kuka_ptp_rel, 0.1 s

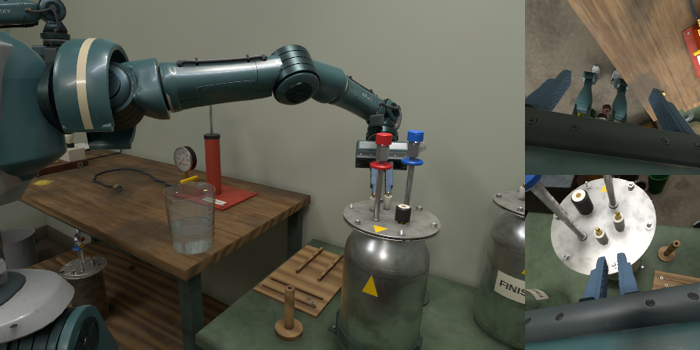R joints -28 100 -18 40 107 -106 -35, 98 -734 981, -65 23 -72, 35 94 -1, 15. L joints 118 12 -97 72 -63 98 -120, 484 27 1175, 0 0 -100, 0 -100 0, 110. Torso joints 414. Base. Camera -553 -408 1231, 95 -11 -29, -11 -99 0

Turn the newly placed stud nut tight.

R: PTP_REL {A1 3.03, A2 1.55, A3 -4.60, A4 3.55, A5 0.31, A6 2.36, A7 -1.35}
